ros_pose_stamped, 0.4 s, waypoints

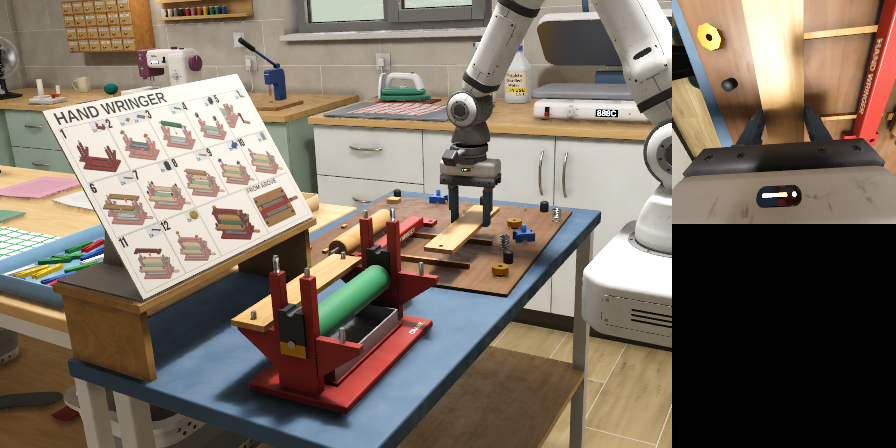R 456 -32 77, 0 0 -100, 99 10 0, 55. Base. Camera -148 1259 528, 56 -77 -30, -82 -57 -6
pose: {position: {x: 0.4558, y: -0.0319, z: 0.0771}, orientation: {x: 0.671, y: 0.742, z: 0.000, w: 0.001}}
gripper: {position: 0.0550}
base: {forward: 0.0000, left: 0.0000, turn_left: 0.000}

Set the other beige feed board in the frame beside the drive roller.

pose: {position: {x: 0.3986, y: 0.0501, z: 0.1271}, orientation: {x: 0.673, y: 0.739, z: 0.000, w: 0.000}}
gripper: {position: 0.0452}
base: {forward: 0.0002, left: 0.0000, turn_left: 0.001}
